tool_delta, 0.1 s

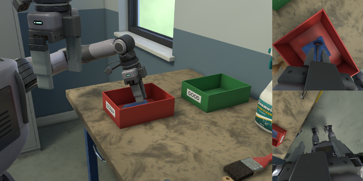R -151 180 512, 0 100 0, -32 0 -95, 94. L 17 423 923, 29 95 -8, -31 1 -95, 26. Camera 485, 0 39 92, 100 0 0

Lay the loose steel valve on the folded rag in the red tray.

L507500464500500500505
